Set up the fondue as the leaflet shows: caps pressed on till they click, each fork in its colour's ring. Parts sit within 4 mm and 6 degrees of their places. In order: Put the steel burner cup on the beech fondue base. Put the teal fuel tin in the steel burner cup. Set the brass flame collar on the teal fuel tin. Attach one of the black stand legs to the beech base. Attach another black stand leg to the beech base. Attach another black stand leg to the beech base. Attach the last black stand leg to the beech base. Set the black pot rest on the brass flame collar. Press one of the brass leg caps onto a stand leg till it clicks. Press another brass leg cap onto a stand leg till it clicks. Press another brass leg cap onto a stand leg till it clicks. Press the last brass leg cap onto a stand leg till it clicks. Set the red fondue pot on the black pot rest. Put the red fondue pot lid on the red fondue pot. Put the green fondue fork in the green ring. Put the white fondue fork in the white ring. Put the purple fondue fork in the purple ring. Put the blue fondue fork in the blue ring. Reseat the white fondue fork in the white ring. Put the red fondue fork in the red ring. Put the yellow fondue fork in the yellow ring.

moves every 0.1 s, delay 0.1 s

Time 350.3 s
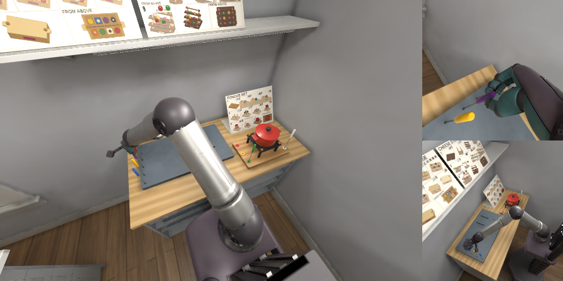C549 R390661366495600504422494562002t515537624i524558626m506551624r490540561l479540554e478556316

Rr500501497l500500498
hold
hold
Ri499495498r499498500l500501499
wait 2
Rt501509497i498494498r500499501
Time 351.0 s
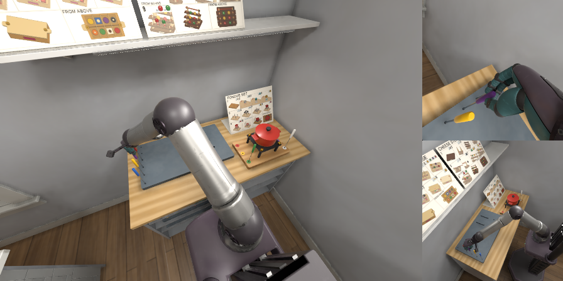C549 R390661366495600504422494562002t515538624i524559625m506551625r490540557l479540552e478556316

Rm500499499
hold
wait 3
R502491500
R502482500e511495505
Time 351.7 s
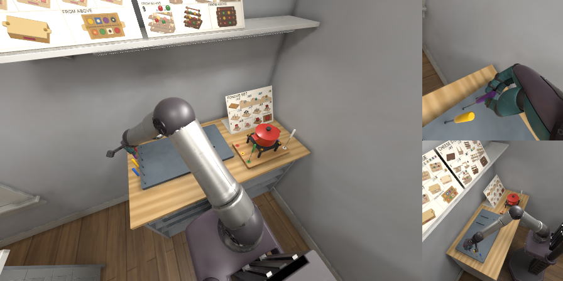C549 R390661366495600504422494562002t515538624i524559626m506551624r490538558l478541551e478556316

R502475500e515493505
R505471500e517491503
R514470502500502500500
R528470506500506500500
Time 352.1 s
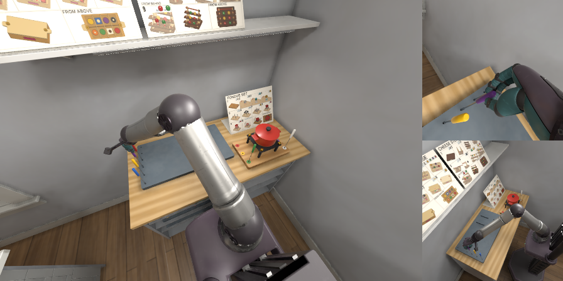C549 R390655366495600504422494562002t516538624i524559626m506551624r490538558l478541551e482554317

R546470510500509500500
R561470514500513500500
R571472516500515500500
R576474517500516500500
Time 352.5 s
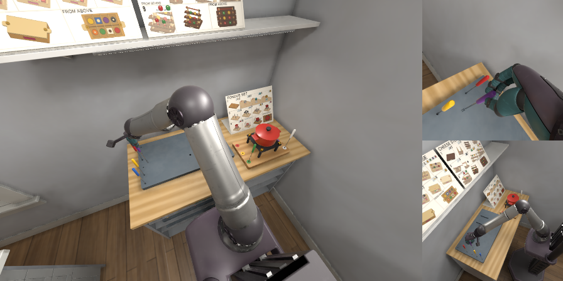C549 R402645369496600504427494568002t516538624i524559626m506551624r490538558l478541551e491547313

R578477518500516500500
R578478518499516499500
R579479518500516499500
R579480518500517499500
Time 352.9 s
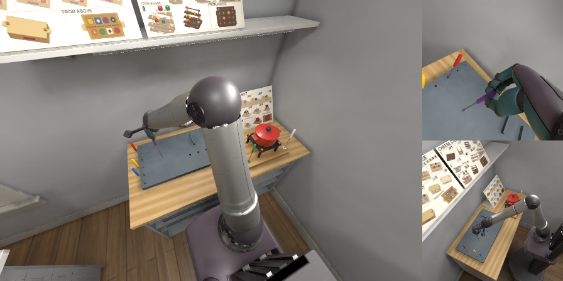C549 R425638375496600505441493580002t516538624i524559626m506551624r490538558l478541551e503538305

R580481518500517500500
R579481518500517500500
R579482518500516500500
R579482518500516499500
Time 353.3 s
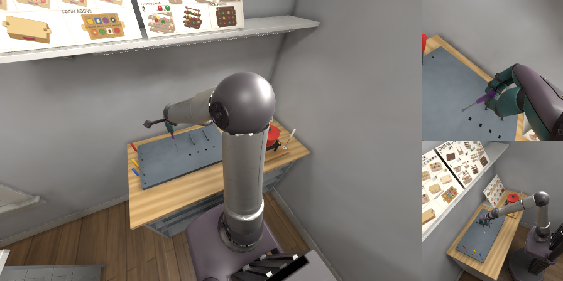C549 R450631381497600506456494590002t516538624i524559626m506551624r490538558l478541551e513534296

R579482518500516499500
R580482518500517499500
R580483518500517500500
R580483518500517500500
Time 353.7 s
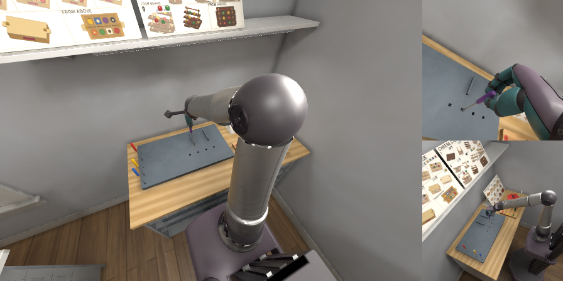C549 R475626387499600506473494596002t516538624i524559626m506551624r490538558l478541551e519532290

R580483518500517500500
R580483518500517499500
R580483518500517499500
R579484518500517500500
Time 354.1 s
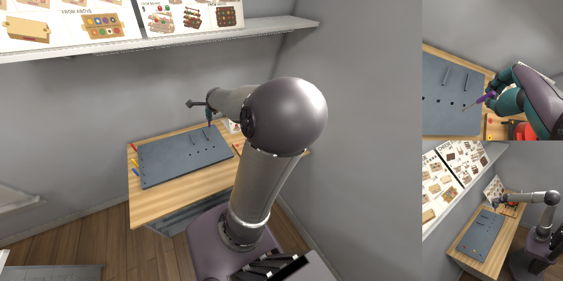C549 R500621394500600506492494599002t516538624i524559626m506551624r490538558l478541551e522531286

R580485518500516500500
R579484518500516500500
R580484518500517499500e512503513
R579484518500517499500e513504516
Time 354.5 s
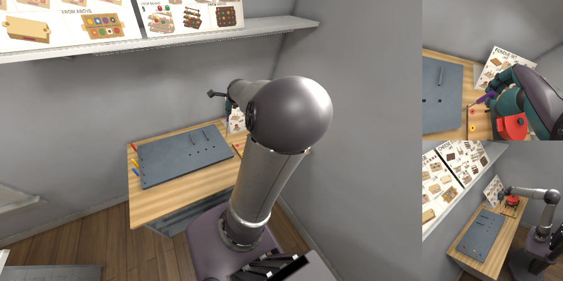C549 R525616400501600506510494599002t516538624i524559626m506551624r490538558l478541551e524531288

R580484518501517500500
R579484518501517500500
R580484518501517499500
R579485517500517499500
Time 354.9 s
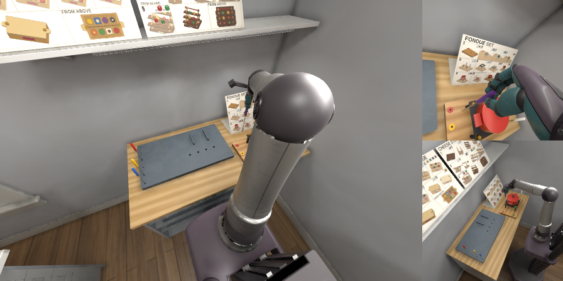C549 R550611406502600506528494596002t516538624i524559626m506551624r490538558l478541551e528533293

R579485518500517499500
R579487518500516500500
R580492518500517500500
R580499518501517500500
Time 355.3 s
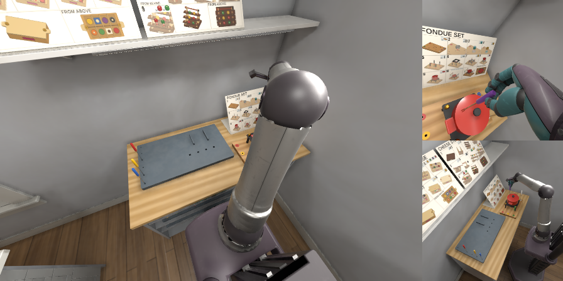C549 R575606412503600505545494589002t516538624i524559626m506551624r490538558l478541551e534536303

R578510517501517499500
R576520516501516499500
R569534515500514499500
R561546513500513499500
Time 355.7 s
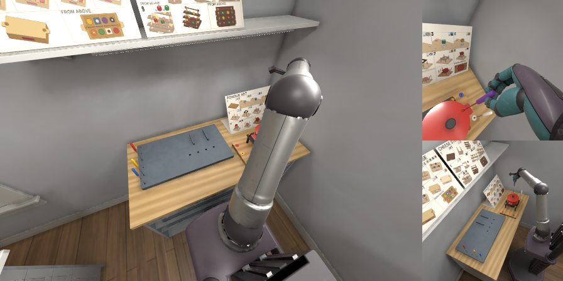C549 R600608418504600505561494579002t516538624i524559626m506551624r490538558l478541551e542544315

R550559511500511499500
R539567508501509499500
R528573505501506499500
R518573502501504499500
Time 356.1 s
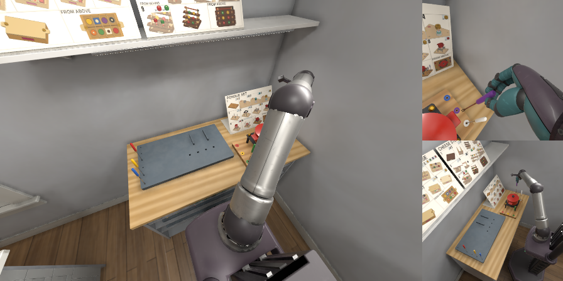C549 R618625422505600503571494570002t516538624i524559626m506551624r490538558l478541551e550555327

R510567500
R504557499
R501538499
hold
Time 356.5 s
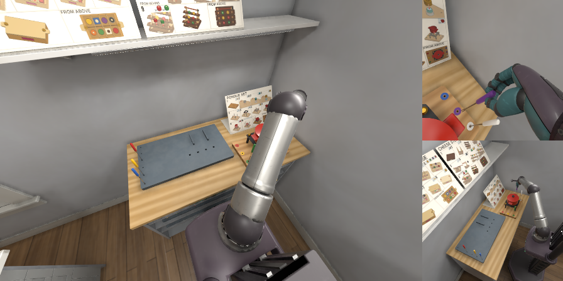C549 R623647423505600504573494568002t516538624i524559626m506551624r490538558l478541551e553564334

hold
hold
hold
hold
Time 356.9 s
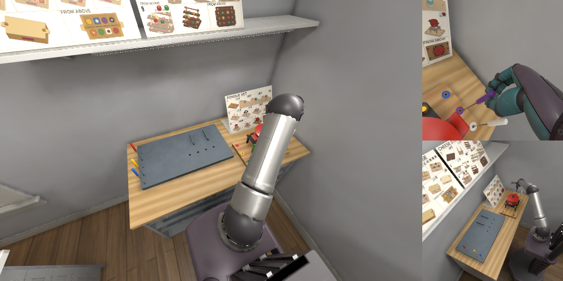C549 R623652423506600504573493568002t516538624i524559626m506551624r490538558l478541551e554566336

hold
R499499498
R498499498
hold
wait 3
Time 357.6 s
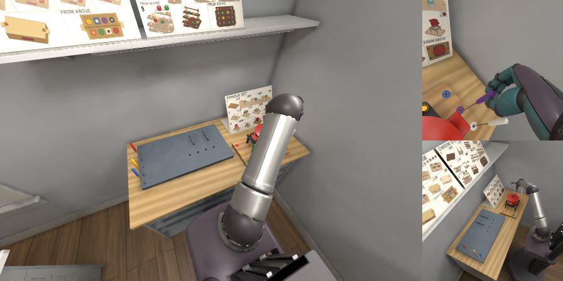C549 R623653423506600504573493568002t516538624i524559626m506551624r490538558l478541551e553566336

R498500500
R498501502
R498503503
R499504502
R499505500
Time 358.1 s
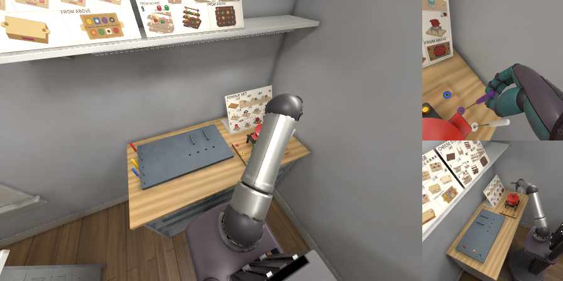C549 R623653424506600504573493568002t516538624i524559626m506551624r490538558l478541551e553566336

R499505499
R499505498
R499505498501500501500
R500505497502501501500
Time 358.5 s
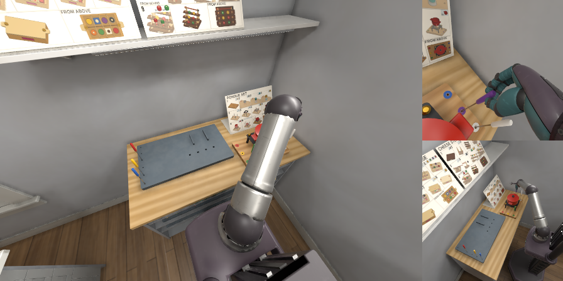C549 R623655424506600504573493568002t516538624i524559626m506551624r490538558l478541551e553567337

R500505496503501501500
R501505495503500500500
R501505495504500500500
R501505495
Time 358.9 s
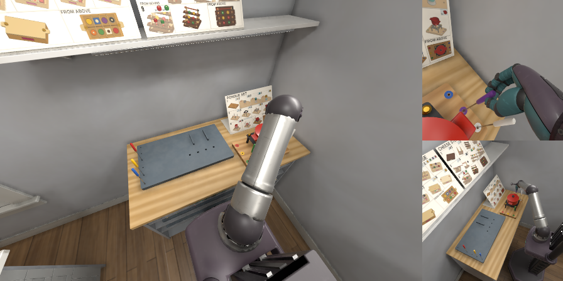C549 R623657424505600507573492567002t516538624i524559626m506551624r490538558l478541551e554567337

R501506496503500500500
R500505497
R499506498
R499505498501500500500
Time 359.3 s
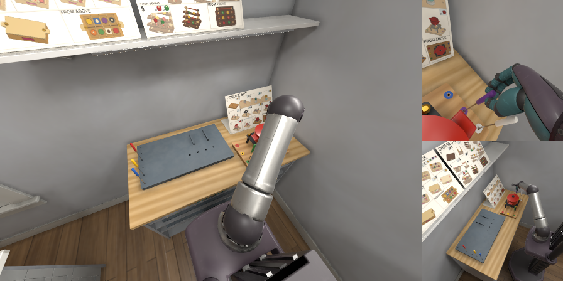C549 R623659423505599509573490567002t516538624i524559626m506551624r490538558l478541551e555567336

R499505499
hold
hold
R500499499
hold
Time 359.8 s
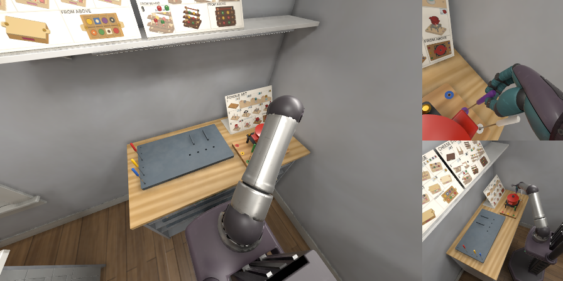C549 R623660423505599510573489567002t516539624i524559626m506551624r490538558l478541551e555568337

R499499498
R499499498
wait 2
Rt500501500i500502500m501503500r500499501
Rt500501500i499503500
Rt499500500
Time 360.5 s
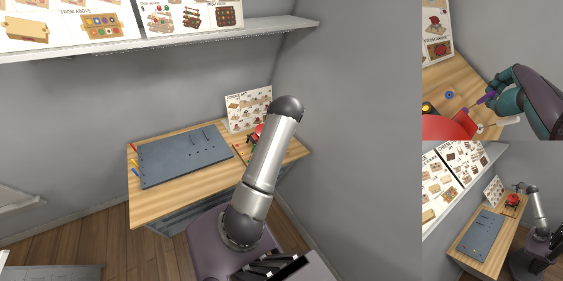C549 R623660423505599510574490567003t516538624i524560626m506552624r490538558l478541551e555568337

Rt500500499i499503500m501503500
hold
Ri501502500m500503500
Rt500500501i501502500m500503500
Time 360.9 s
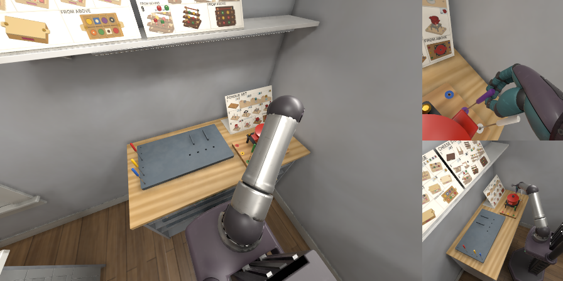C549 R623660423505599510574490567007t515538623i523565626m508555624r490537559l478541551e555568337

Rt500500501i499503500
Rm499503500
Ri499503500m499503500
Ri499503500
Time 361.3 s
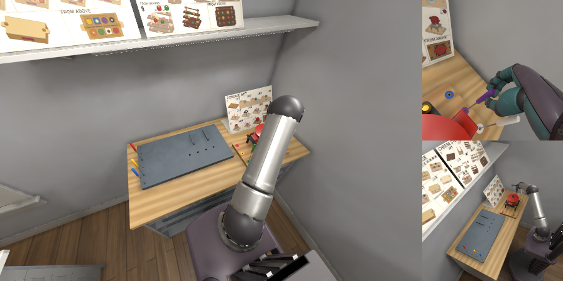C549 R623660423505599510574490567010t515538624i523568626m507558624r490537559l478541551e555568337

Ri499503500m499503500
Rm499503500
Ri499502499m499503500
Rt500496500i499502500m499504501
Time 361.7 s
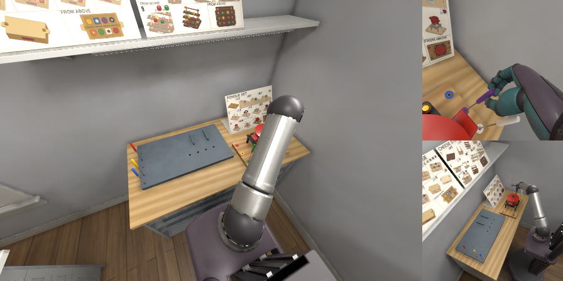C549 R623660423505599510574490567013t515538624i522571626m506562624r490537559l478541551e555568337

Rt500495500i499503500m499504501
Rt500495500i500503500m499504501
Rt500494500m499504500
Rt499493500m499504500
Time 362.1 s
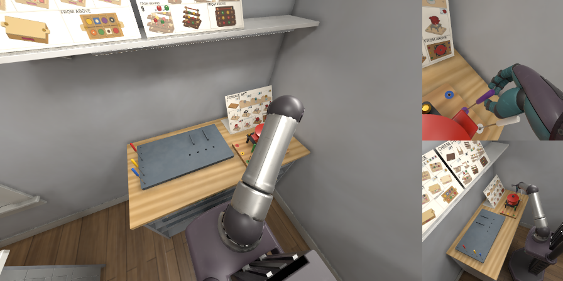C549 R623660423505599510574490567021t515534624i521574626m505566625r490537559l478541551e555568337

Rt499493500m500504500
Rt499493500m500504500
Rt499492500m500504500
Rm500504501
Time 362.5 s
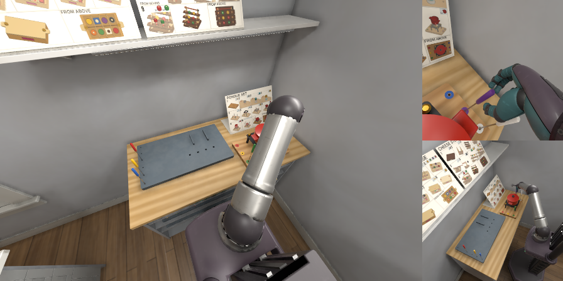C549 R623660423505599510574490567032t514526624i521575625m504571625r490537559l478541551e555568337

hold
hold
hold
R499487498t502502500i502500500m502499499r500503507l500498508
R498476498t502507500i502497500m502496499r500503506l500498507
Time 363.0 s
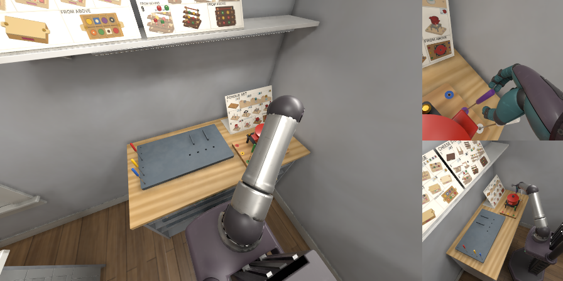C549 R623660423505599510574490567040t514520624i521575625m504575626r490537559l478541551e555568337

R491467495500498500500t501501500i502500500m502499500r500502506l500499507
R481466491500495500500t500505500i501497500m500497500r500501501l500500502
R465470485500491500500t500499500i500499500m500499500r500500501
R450475480500487500500t500498500i500498500
